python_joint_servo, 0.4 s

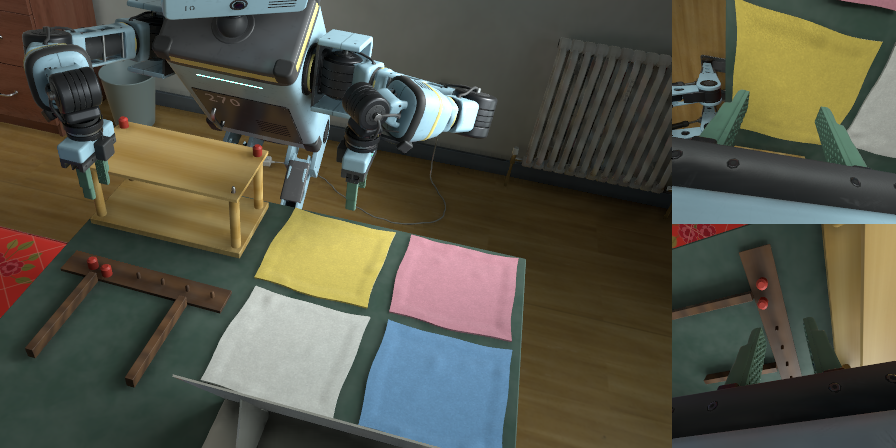R joints 140 15 -86 65 100 -102 -39, 615 -91 201, 0 0 -100, -100 -1 0, 40. L joints 137 78 -79 121 104 -107 -44, 409 382 169, -1 -1 -100, 100 0 -1, 70. Torso joints 262. Base. Camera 1453 595 981, -74 -18 -65, -29 96 7
right.servo_j([2.442, 0.256, -1.509, 1.136, 1.738, -1.787, -0.678])
right.gripper.move(0.040)
left.servo_j([2.386, 1.354, -1.387, 2.110, 1.814, -1.867, -0.769])
left.gripper.move(0.070)
torso.move(0.262)
base.move(0.000, 0.000, 0.000)

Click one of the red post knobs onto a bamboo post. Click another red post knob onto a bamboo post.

right.servo_j([2.321, 0.190, -1.565, 1.019, 1.653, -1.658, -0.749])
left.servo_j([2.386, 1.356, -1.387, 2.106, 1.808, -1.869, -0.776])
